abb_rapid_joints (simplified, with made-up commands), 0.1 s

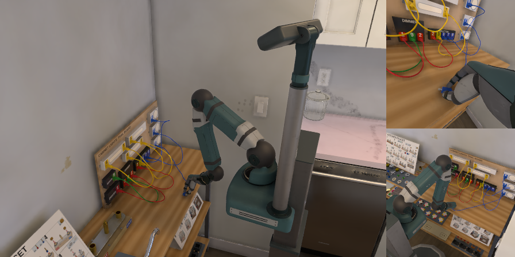R joints 16 57 143 -66 42, 429 -69 869, 36 32 -88, 67 -74 1, 3, tips 15 35 124, 16 61 125, 7 44 65. Torso joints 752. Camera -151 1131 1940, 36 -81 -47, -91 -41 0
MoveAbsJ [15.8,56.9,143.3,-66.0,42.0], v10, fine, tool0;
g_MoveTo 2.6;
Set_thumb [15.1,34.7,123.6];
Set_index [16.1,60.6,124.8];
Set_middle [6.8,44.0,65.4];
Set_torso [751.9];

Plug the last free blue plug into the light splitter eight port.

MoveAbsJ [16.3,62.1,143.1,-75.3,50.2], v400, fine, tool0;
g_MoveTo 1.6;
Set_thumb [16.0,34.3,123.6];
Set_index [15.7,58.9,124.4];
Set_middle [6.8,44.0,67.6];
